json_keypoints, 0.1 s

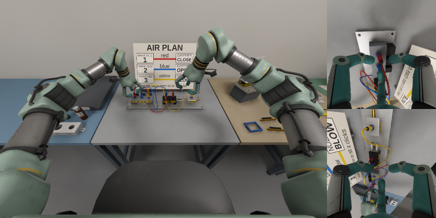R 581 -114 177, 26 19 -95, -89 44 -16, 37, tips 0 -27 133, 23 13 133, -23 13 133. L 657 187 88, 18 -11 -98, 86 51 10, 34, tips 0 26 134, 22 -13 132, -21 -12 132. Base. Head 0 46. Camera 109 1 515, 69 0 -72, 0 -100 0
{"right": {"points": [549.4, -137.4, 290.6, 606.0, -126.9, 181.5, 555.5, -102.0, 172.6], "thumb": [0.0, -27.1, 132.8], "index": [22.7, 12.8, 132.9], "middle": [-22.8, 13.5, 132.8]}, "left": {"points": [635.2, 200.2, 205.2, 680.2, 201.2, 90.7, 633.7, 173.7, 85.1], "thumb": [0.0, 26.2, 133.7], "index": [21.7, -12.7, 132.2], "middle": [-20.9, -12.1, 131.9]}, "base": [0.0, 0.0, 0.000], "head": [0.001, 0.803]}

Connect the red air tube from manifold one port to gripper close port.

{"right": {"points": [548.5, -137.7, 291.1, 605.2, -127.3, 182.0, 554.7, -102.3, 173.1], "thumb": [0.0, -27.1, 133.0], "middle": [-23.1, 13.7, 132.9]}, "left": {"points": [610.6, 216.1, 262.8, 658.9, 219.1, 148.7, 605.9, 187.7, 142.3], "thumb": [0.0, 26.7, 132.9], "index": [22.7, -13.7, 133.2], "middle": [-28.5, -16.7, 132.2]}, "base": [-0.1, 0.0, 0.000]}
